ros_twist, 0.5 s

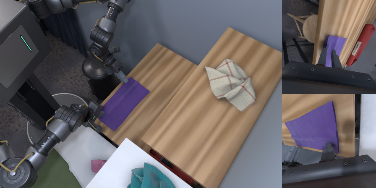R 467 27 817, 9 49 -87, -17 -85 -50, 0. L 483 233 831, 65 -13 -75, 74 -15 66, 16. Base. Camera 857 -269 1842, -23 41 -88, 90 44 -3

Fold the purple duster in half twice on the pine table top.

right_twist: {linear: {x: 0.003, y: 0.002, z: 0.033}, angular: {x: 0.00, y: -0.01, z: 0.00}}
right_gripper: {position: 0.002}
left_twist: {linear: {x: 0.001, y: 0.026, z: 0.048}, angular: {x: 0.05, y: 0.21, z: 0.00}}
left_gripper: {position: 0.032}
cmd_vel: {linear: {x: 0.000, y: 0.000}, angular: {z: 0.000}}
